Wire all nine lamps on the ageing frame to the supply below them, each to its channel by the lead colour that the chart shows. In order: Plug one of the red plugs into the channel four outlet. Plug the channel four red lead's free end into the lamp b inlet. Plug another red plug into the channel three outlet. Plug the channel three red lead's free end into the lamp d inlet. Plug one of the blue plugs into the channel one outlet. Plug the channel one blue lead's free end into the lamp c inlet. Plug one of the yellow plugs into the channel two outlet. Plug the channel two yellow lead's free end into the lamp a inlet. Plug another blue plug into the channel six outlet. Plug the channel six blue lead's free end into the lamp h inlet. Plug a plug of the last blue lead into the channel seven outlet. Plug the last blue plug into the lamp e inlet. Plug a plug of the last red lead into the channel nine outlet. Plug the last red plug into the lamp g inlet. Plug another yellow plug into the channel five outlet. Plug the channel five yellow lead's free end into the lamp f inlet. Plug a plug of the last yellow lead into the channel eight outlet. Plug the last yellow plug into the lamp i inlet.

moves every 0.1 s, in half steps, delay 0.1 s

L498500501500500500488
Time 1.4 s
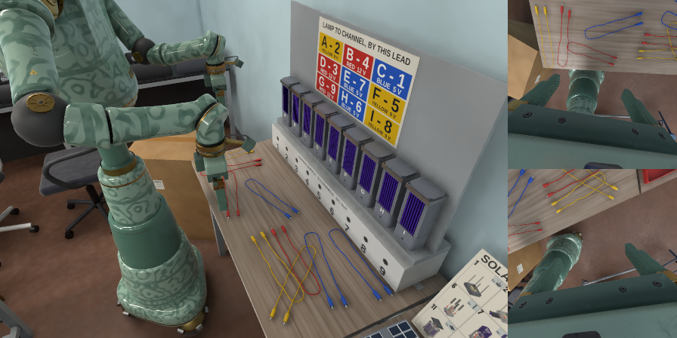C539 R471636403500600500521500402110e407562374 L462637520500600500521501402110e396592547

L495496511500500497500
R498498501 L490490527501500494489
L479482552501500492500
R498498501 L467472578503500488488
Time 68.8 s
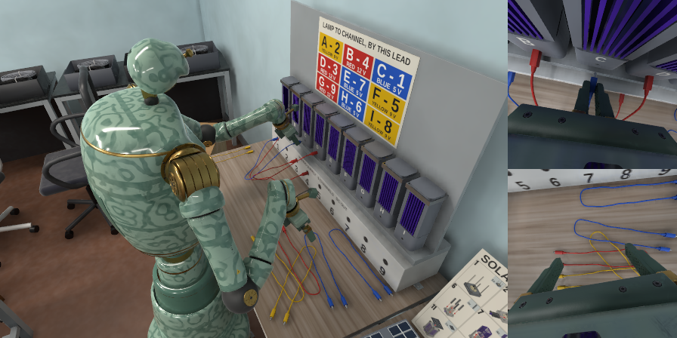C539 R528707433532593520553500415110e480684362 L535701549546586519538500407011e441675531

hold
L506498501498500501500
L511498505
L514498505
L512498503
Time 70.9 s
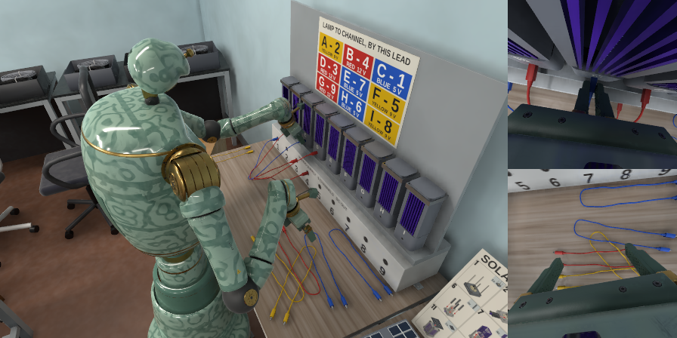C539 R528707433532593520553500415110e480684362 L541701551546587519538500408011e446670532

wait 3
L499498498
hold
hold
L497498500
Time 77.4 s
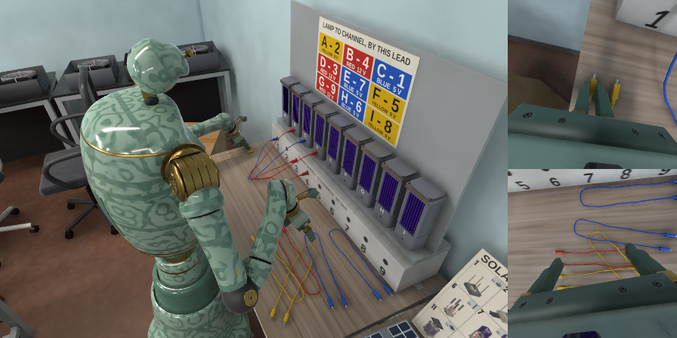C539 R528707433532593520553500415110e480684362 L478739602547586519537501407011e397684546

L510414483e494496505
L519400469e497496507
L529400452498500501500
L541418431
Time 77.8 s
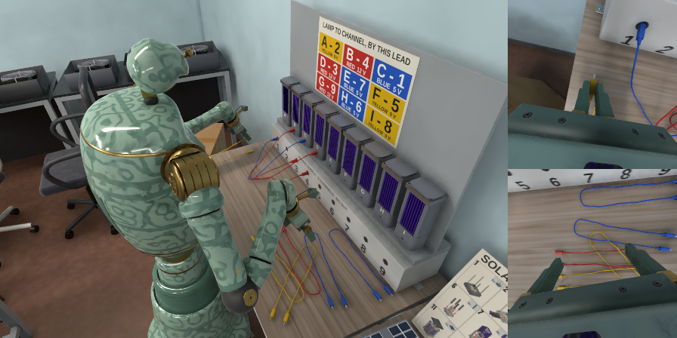C539 R527707433532593520553500415110e480684362 L481722597547586519537501407011e396684546

L549444415
L564478411
L577506419
L589528443500498500500
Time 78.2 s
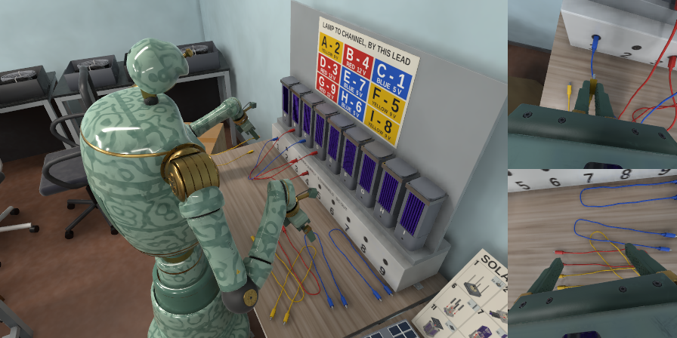C539 R528707433532593520553500415110e480684362 L495714578546587519537500407011e406686541

L593538468
L581538486
L564530493
L544522483
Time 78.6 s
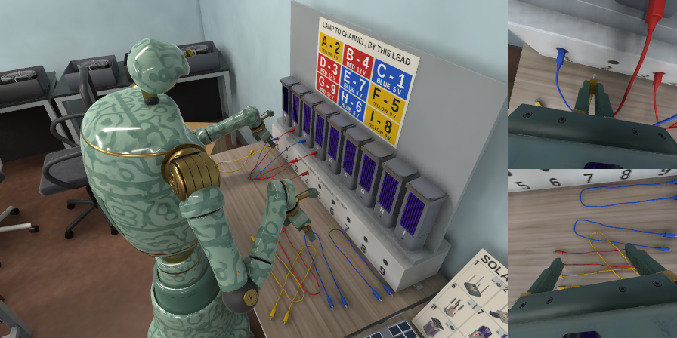C539 R528707433532593520553500415110e480684362 L511721574545587519538500407011e418684538

L529516472
L514510472
L508508480
L503504490
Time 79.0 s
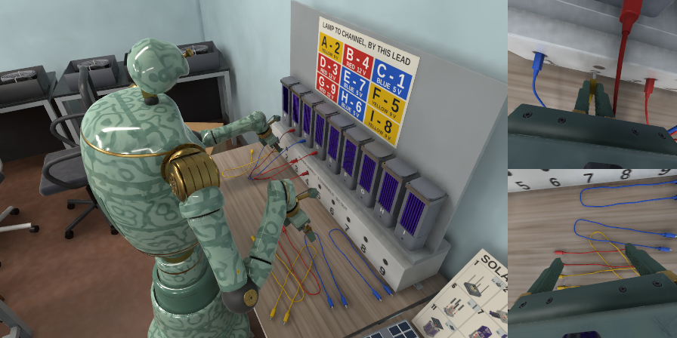C539 R528707433532593520553500415110e480684362 L517724569546587519538500407011e424683536

hold
hold
hold
hold
L504498502
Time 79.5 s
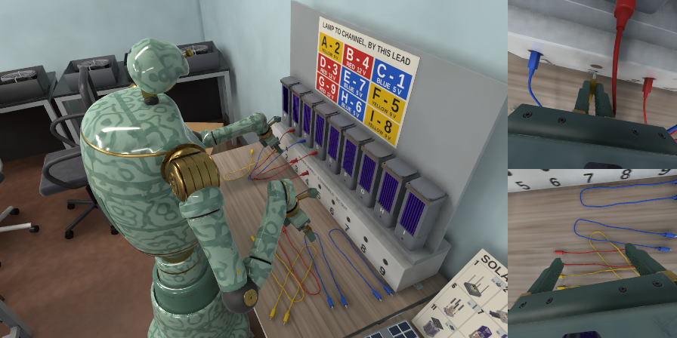C539 R528707433532593520553500415110e480684362 L517725568546587519538500407011e424684535

L508496504
L511496505
L512498503
L512500503
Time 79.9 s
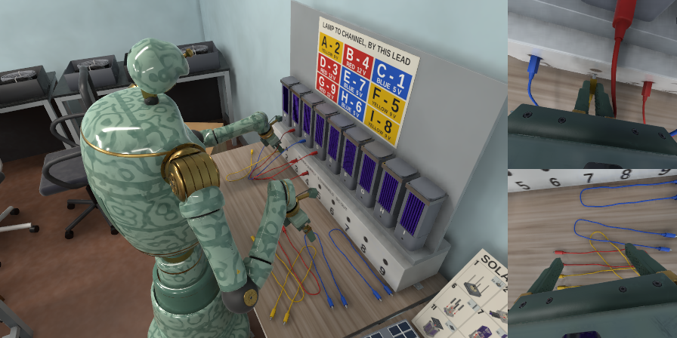C539 R528707433532593520553500415110e480684362 L520724569546587519538500408011e426682535

L511500505
L512498506
L515498507
L517498507
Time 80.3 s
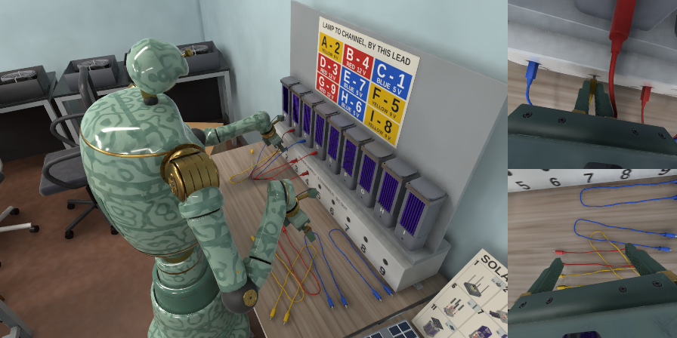C539 R527707433532593520553500415110e480684362 L521724570545587519538500407011e428681536

L519500509
hold
hold
hold
L502498503
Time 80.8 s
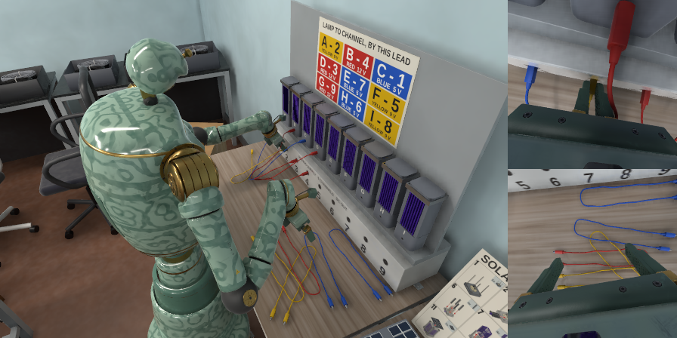C539 R527707433532593520553500415110e480684362 L523724570545587519538500407011e430680536

L497498500
L496498498
hold
hold
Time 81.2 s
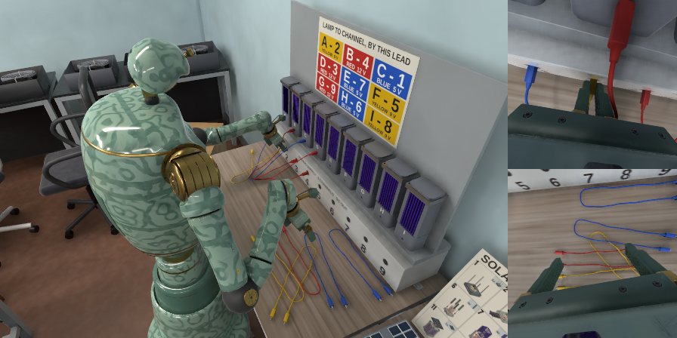C539 R528707433532593520553500415110e480684362 L523724570546587519538500408011e429680536

hold
L496498498500500500517
hold
hold
hold
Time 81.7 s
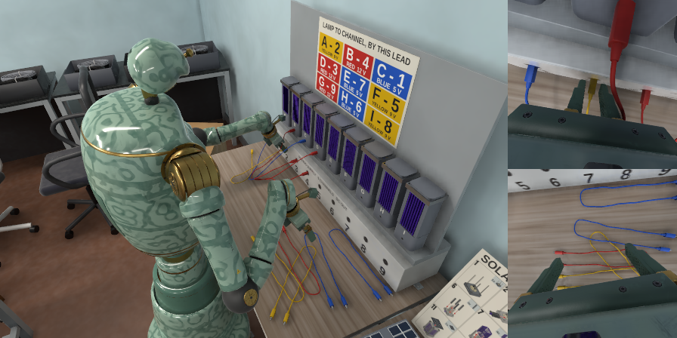C539 R528707433532593520553500415110e480684362 L522724570546587519538500408028e429681536

hold
L490494497
L478486494
L457474489500496500500
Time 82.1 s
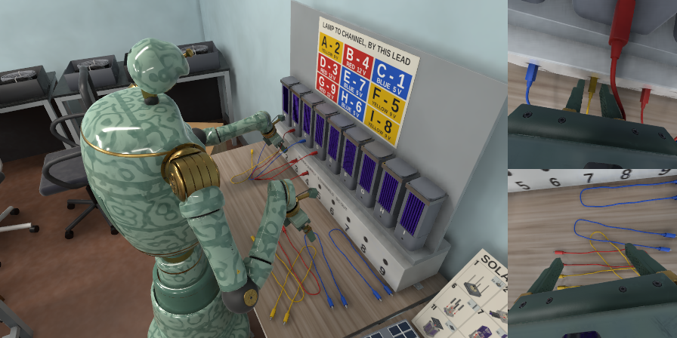C539 R528707433532593520553500415110e480684362 L521724570546587519538500408028e428681536

L439464487500488500500
L424460493500470500500
L413462506500454500500
L413472526500442500500
